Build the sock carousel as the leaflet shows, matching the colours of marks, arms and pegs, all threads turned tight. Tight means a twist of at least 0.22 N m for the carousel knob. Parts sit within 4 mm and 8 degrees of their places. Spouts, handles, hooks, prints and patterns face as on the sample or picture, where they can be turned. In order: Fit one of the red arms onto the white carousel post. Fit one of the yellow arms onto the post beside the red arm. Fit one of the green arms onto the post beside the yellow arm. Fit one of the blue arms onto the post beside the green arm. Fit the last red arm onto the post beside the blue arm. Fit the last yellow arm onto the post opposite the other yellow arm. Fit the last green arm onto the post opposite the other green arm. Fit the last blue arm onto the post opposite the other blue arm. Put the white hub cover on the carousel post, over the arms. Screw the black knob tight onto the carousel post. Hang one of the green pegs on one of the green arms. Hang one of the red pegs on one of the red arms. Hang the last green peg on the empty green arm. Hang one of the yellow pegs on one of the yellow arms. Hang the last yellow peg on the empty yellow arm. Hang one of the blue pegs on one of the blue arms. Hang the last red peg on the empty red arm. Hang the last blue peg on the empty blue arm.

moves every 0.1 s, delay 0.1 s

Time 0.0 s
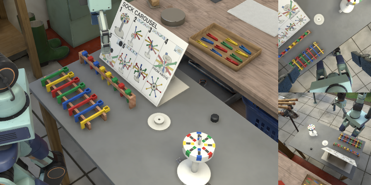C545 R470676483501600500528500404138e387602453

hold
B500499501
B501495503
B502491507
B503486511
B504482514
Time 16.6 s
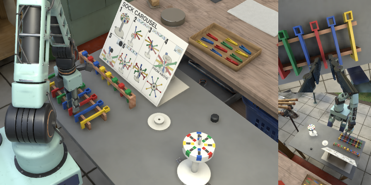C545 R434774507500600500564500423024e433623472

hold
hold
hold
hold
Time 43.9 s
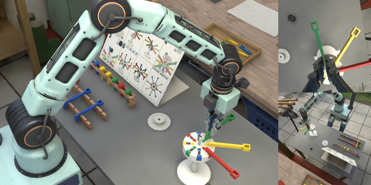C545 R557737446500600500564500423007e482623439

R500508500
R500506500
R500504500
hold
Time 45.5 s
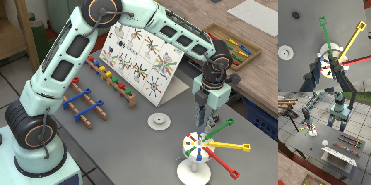C545 R546734451501600500564500423024e473617439

R452508521
R451510522e472488505
R451510523
R451510523
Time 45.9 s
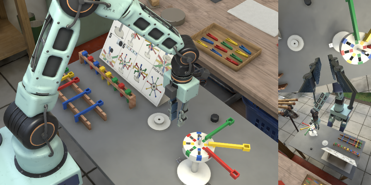C545 R524738461501600500564500423024e460611441

R452509521
R451510522
R452510522
R453509522
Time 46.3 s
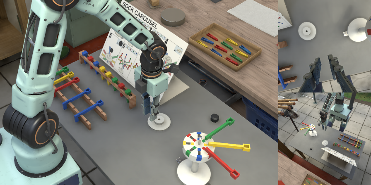C545 R503743470501600500564500423024e451608441

R452509522
R452510522
R452510522
R452509522
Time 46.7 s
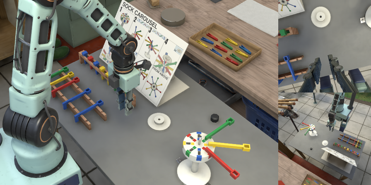C545 R481747480501600500564500423024e443607442

R452509522
R453510522
R453512522
R452515522500500500500
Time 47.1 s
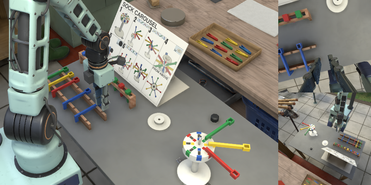C545 R460752490500600500564500423024e436608447

R453519522
R461524519
R472530514
R483530508
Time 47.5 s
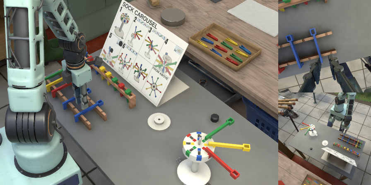C545 R443762498501600500564499423024e430614460

R494522503
R499512501
R501505500
hold
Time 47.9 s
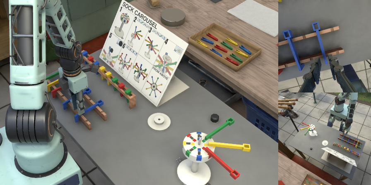C545 R441769498500600500564500423024e430618466

hold
hold
R500502500
R500506500
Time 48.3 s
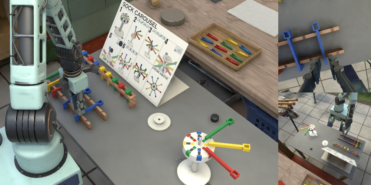C545 R441769498500600500564500423024e431618466

R500509500
R500510500
R500509499
R501506500
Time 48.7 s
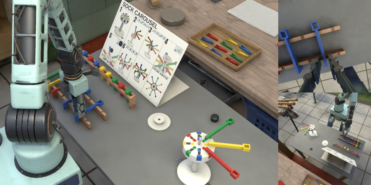C545 R441773498500600500564500423024e432621469

R500503500
R500501500
hold
R500500500
R500500500500500500476
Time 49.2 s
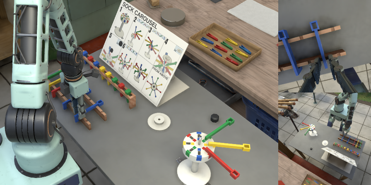C545 R441774498500600500564500423024e432622470

hold
hold
hold
hold
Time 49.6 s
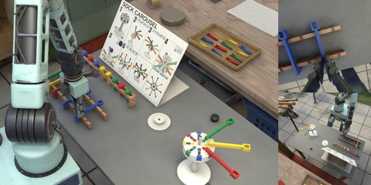C545 R441774498500600500564500423007e432622470

hold
hold
hold
R500493500
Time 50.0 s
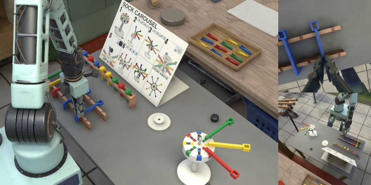C545 R441774498500600500564500423007e432622470

R500485500
R501472498500499500500
R505461495
R511456488500496500500
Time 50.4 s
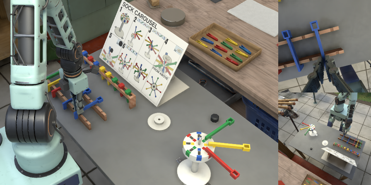C545 R442765498500600501565500424007e430614459

R518458481499493500500
R525466472499492500500
R531475467499491500500
R538483469499490500500
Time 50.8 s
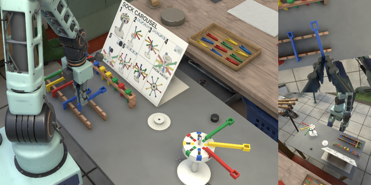C545 R450748488500600501572501431007e433605439

R543487472499489500500
R546490477499489500500
R549490479500489500500
R551489480500489499500
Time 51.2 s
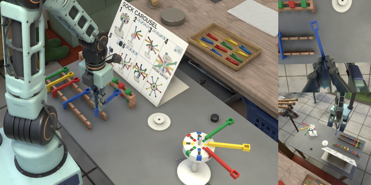C545 R470742477499600501583501444007e438604432

R550490481499490499500
R551490482499489499500
R552490482500489499500e513504506
R550490482500489499500
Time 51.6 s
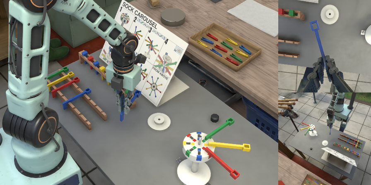C545 R492738468499600500591501458007e444605433

R549490483500489499500
R551490483500489499500
R552490483500490500500
R551489484500490500500
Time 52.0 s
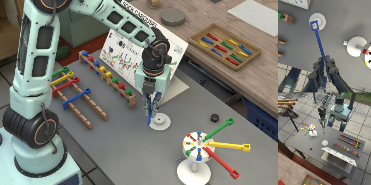C545 R515733461500600501596501473007e454608436

R552489484500489499500
R550490483500490499500
R547492484500493499500
R541497487500496499500
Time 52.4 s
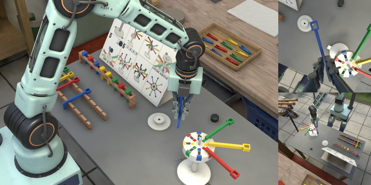C545 R537728453499600500599501488007e466613437

R532504490500498499500
R518509494
R506511498
R500507500
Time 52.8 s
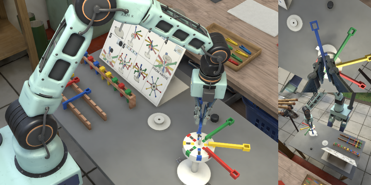C545 R549730450499600501600501491007e474617438

hold
R500500500
hold
hold
R500501500
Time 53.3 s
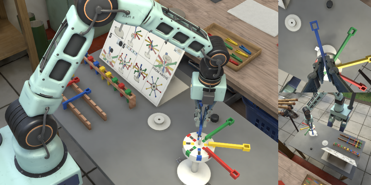C545 R548732450500600501600500491007e474617438

R500503501
R500506501
R500508501
R500509500
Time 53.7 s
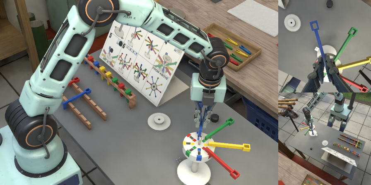C545 R549734450500600500600500491007e475618439

R500510500
R500511500
R500511500
R500509500
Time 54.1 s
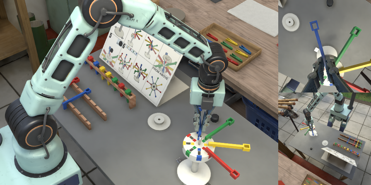C545 R548739450500600500600500491007e476620440

R500506500
R500503500
hold
hold
R500502500500499500517
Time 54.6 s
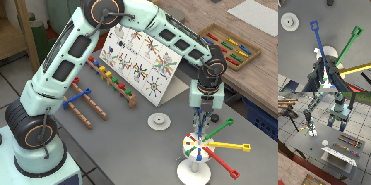C545 R548740450500600500600500491007e477620440

hold
R500502500500500500500
hold
hold
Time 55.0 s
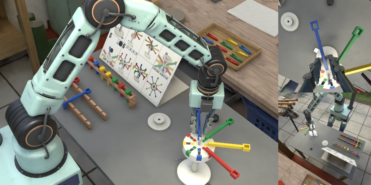C545 R548740450500600500600500491024e477620440

hold
R500497500
R500491500
R496485502
R489482507e485491502
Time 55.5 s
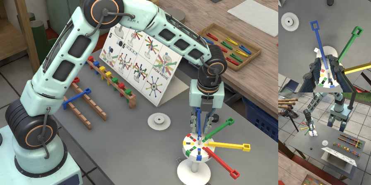C545 R548738450500600500600500491024e475619439

R478487514500501500500
R466495521500502500500
R458502525499504500500
R455506527499506501500
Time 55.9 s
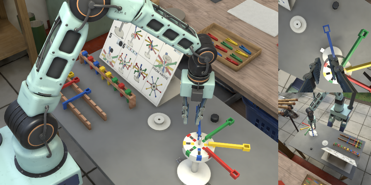C545 R537733457501600501599499489024e464613440

R455507528500508501500
R456508526500508500500
R456508526500508500500
R456508527500508501500
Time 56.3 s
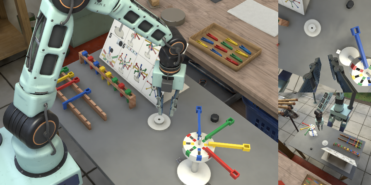C545 R517737469501600500597499477024e454610442

R457507527500508501500
R457507526500509501500
R456508527500509501500
R456508527500508500500
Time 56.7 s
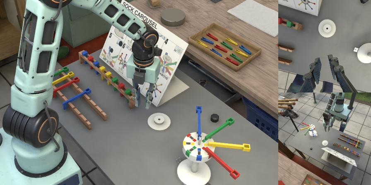C545 R497740481500600500594500465024e446609444

R456508527501508500500
R455508527501509500500e481501510
R456507527500509501500
R456508527500508501500
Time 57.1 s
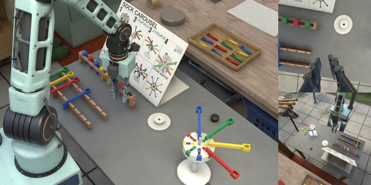C545 R477744493501600500588499453024e438609448

R457508527500508500500
R457507527501509500500
R456508527501509500500
R456508527500508501500
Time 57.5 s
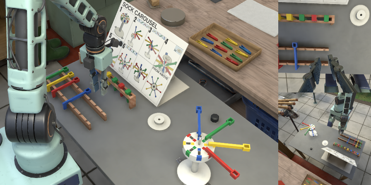C545 R458747505501600500581499442024e430611454

R455508527500508501500
R456508528501509500500
R457508527501509500500
R456510527500508500500e474514517
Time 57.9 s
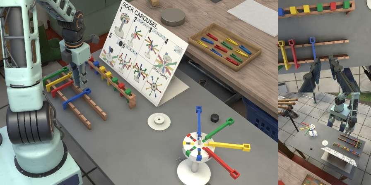C545 R438751516501600500573499432024e421616461

R457513527500507500500e473517518
R458518526501506501500e476519519
R466523521501505501500
R475529515
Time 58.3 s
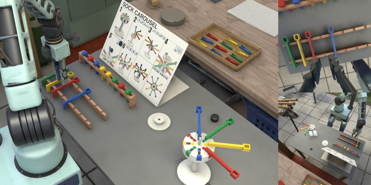C545 R419758528500600499566499425024e410625470

R485529509501501500500
R495522504
R500511501
hold
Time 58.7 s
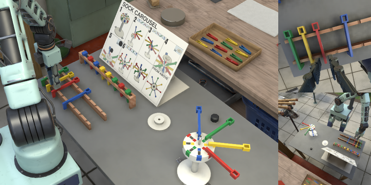C545 R413768531501600500564499423024e407631476

hold
R500500500
hold
R500502500
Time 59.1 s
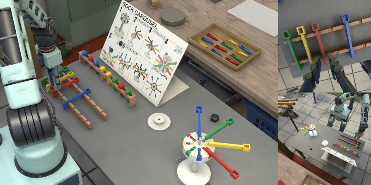C545 R414769531500600500564500423024e407631476

R500504500
R500507500
R500510500
R500510500
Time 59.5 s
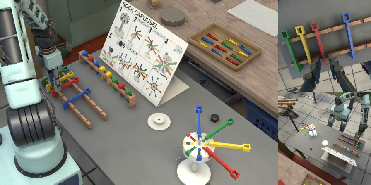C545 R413772531500600500564500423024e407633478

R501508500
R501505500
hold
hold
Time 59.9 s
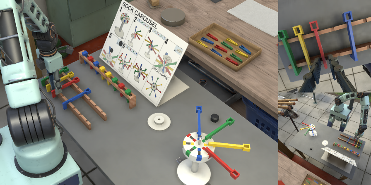C545 R414774531500600500564500423024e407634479

R500501501500500500476
hold
R500501500
hold
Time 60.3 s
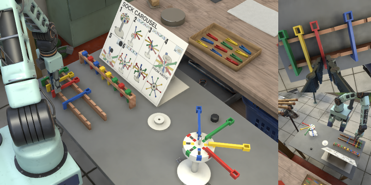C545 R414774531500600500564500423007e407634479

hold
hold
hold
hold
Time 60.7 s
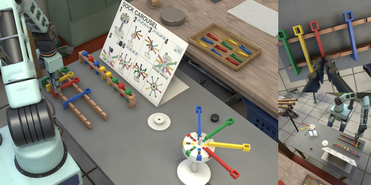C545 R414774531500600500564500423007e407634479

R500493500
R501484499
R504471497500499500500
R510462493500498500500
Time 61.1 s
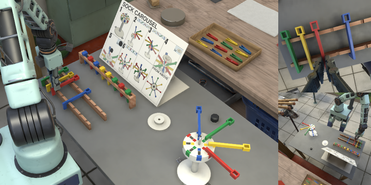C545 R414768531500600501565500424007e408630475

R520458487499494500500
R529463480499491500500
R537470475499487500500
R541476471499484500500
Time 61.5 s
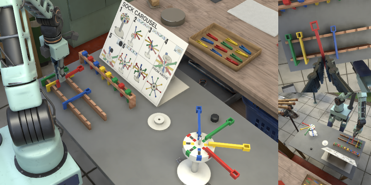C545 R426751523500600501574500433007e417617463

R543482470499482500500
R545486470499482500500
R545489470499482500500
R544491469499482500500
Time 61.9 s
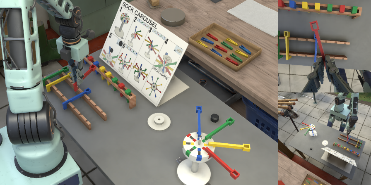C545 R446744510500600501589501455007e428610452

R545491469500482500500
R545491469500482500500
R545491469499481499500
R544492470499482499500
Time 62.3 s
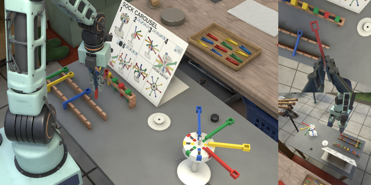C545 R466740496500600501598501482007e437607443

R544492471500482500500e510497488
R545491470500481500500
R544491470500482499500
R545491470499482499500
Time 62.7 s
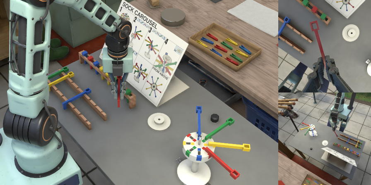C545 R486736483500600501600500510007e442606437

R545491470499482500500
R545491470500482500500
R545492470500482499500
R545492470500482499500
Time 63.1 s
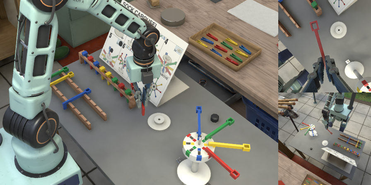C545 R506733469499600501593500536007e449606435

R545491470500482499500
R545491469500482499500
R545491469500485499500
R544493470500489500500
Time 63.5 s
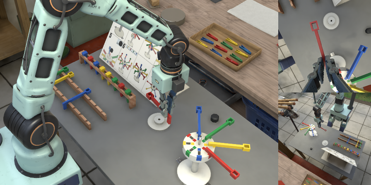C545 R526729456500600501581500558007e458609434

R538498475499493500500
R529504481499496499500e519509505
R516509490
R505511497
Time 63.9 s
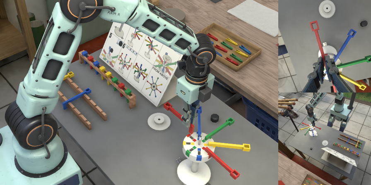C545 R539730447499600500577500564007e467613435

R500508500
hold
hold
hold
R500501501
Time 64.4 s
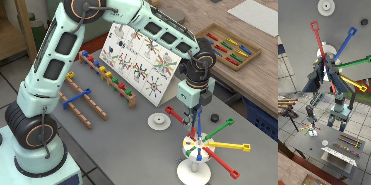C545 R539732447500600500577500564007e467613435

R500503501
R499506501
R499507501
R500509501
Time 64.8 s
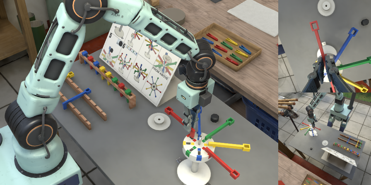C545 R539734448500600500577500564007e468614436

R500511500
R500512500
R500511500
R500509500
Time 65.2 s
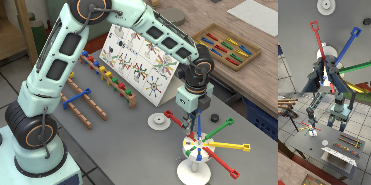C545 R539739448500600500577500564007e471615437

R500506500
R500503500
hold
hold
R500502500500500500517
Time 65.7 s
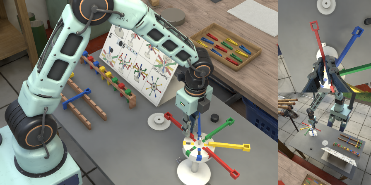C545 R539740448500600500577500564007e471616437

hold
hold
hold
R500496500
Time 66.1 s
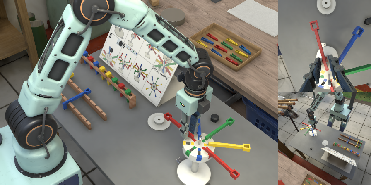C545 R539741448500600500577500564024e471616437

R500490500
R496483503
R490477507500501500500
R479479514500503500500
